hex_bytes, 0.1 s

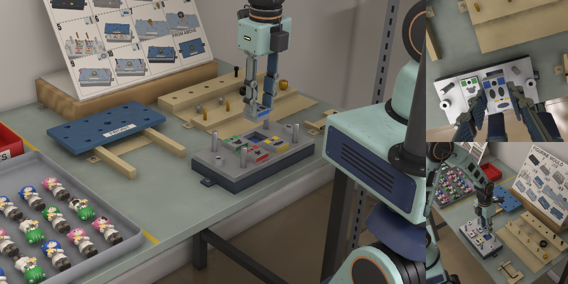R 107 516 1120, 0 100 0, 73 0 68, 39. Base. Camera 1436, 1 48 88, 100 -2 0

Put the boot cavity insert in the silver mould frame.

7F97F585E800800800FE5800800800
